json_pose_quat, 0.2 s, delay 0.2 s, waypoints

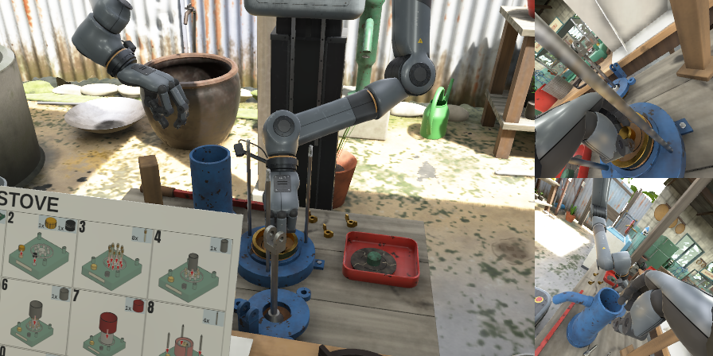R 404 -237 253, 5 24 -97, 20 95 25, 23, tips 17 27 124, 25 67 124, 6 66 124, -13 40 66. L 513 2 60, 4 0 -100, -98 -22 -4, 20, tips 17 -29 123, 25 -65 124, 6 -64 124, -14 -43 56. Base. Camera 1312 126 685, -85 -15 -51, -17 98 0
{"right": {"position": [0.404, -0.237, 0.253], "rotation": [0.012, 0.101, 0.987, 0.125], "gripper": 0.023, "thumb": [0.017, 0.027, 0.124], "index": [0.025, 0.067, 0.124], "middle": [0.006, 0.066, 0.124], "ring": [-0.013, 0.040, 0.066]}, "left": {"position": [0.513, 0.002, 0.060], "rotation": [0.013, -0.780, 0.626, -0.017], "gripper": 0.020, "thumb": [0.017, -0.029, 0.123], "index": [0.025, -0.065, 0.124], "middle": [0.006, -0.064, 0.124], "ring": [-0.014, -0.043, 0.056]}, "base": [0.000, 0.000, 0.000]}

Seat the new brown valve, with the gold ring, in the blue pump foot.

{"right": {"position": [0.403, -0.237, 0.253], "index": [0.026, 0.067, 0.124]}, "left": {"position": [0.513, 0.002, 0.054], "gripper": 0.005, "thumb": [0.019, -0.047, 0.117], "index": [0.024, -0.054, 0.121], "middle": [0.006, -0.055, 0.120], "ring": [-0.013, -0.043, 0.056]}}
